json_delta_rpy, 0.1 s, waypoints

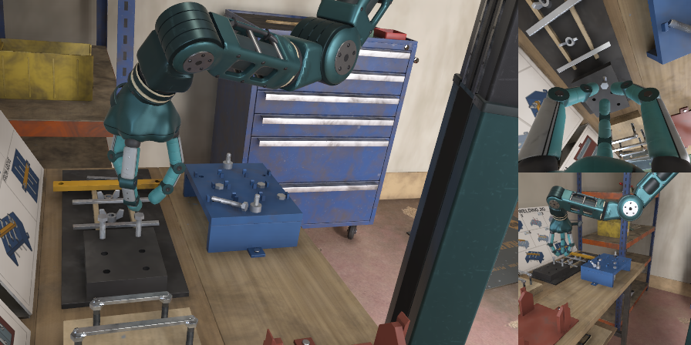R 426 352 100, 0 1 -100, -87 49 0, 22, tips 0 -19 152, 17 10 152, -17 10 152. Base. Camera 213 987 442, 7 -91 -40, -98 -14 13

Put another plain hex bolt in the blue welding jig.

{"arm": {"position": {"x": 0.0, "y": 0.1, "z": -8.1}, "rotation": {"roll": 0.0, "pitch": 0.0, "yaw": 0.3}, "grip": 0.14, "thumb": {"thumb_x": 0.0, "thumb_y": 0.4, "thumb_z": 0.1}, "index": {"index_x": -0.3, "index_y": 0.0, "index_z": 0.1}, "middle": {"middle_x": 0.8, "middle_y": -0.1, "middle_z": 0.3}}}
